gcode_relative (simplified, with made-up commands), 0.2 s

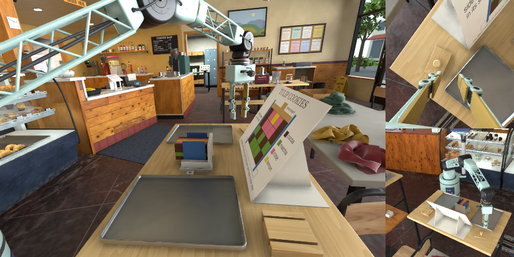R 1025 305 103, -1 0 -100, -100 5 1, 52. Base. Camera 422 -455 367, 38 86 -33, 90 -42 -5

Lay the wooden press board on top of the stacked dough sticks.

G91 G1 X10.2 Y-7.0 Z-5.6 A-0.2 B-0.3 C-8.0 S52.2
